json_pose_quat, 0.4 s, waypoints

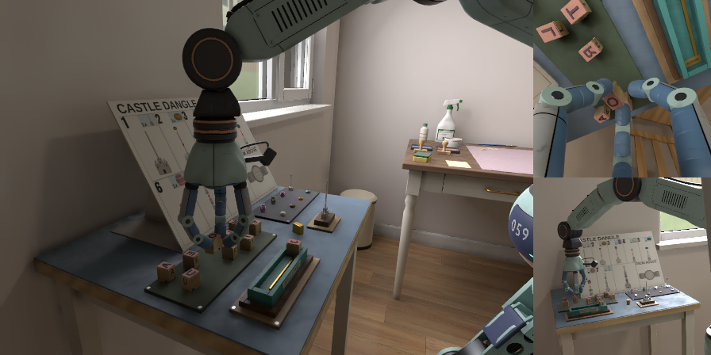R 626 160 73, 0 1 -100, -17 99 1, 21, tips 0 -20 146, 14 8 145, -17 11 146. Camera 512 582 296, 10 -95 -28, -99 -10 1
{"arm": {"position": [0.626, 0.160, 0.073], "rotation": [0.000, 0.086, -0.996, -0.003], "gripper": 0.021, "thumb": [0.000, -0.020, 0.146], "index": [0.014, 0.008, 0.145], "middle": [-0.017, 0.011, 0.146]}}

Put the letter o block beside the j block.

{"arm": {"position": [0.589, 0.155, 0.081], "rotation": [0.001, -0.202, -0.979, -0.002], "gripper": 0.018, "thumb": [0.000, -0.018, 0.145], "middle": [-0.015, 0.008, 0.145]}}
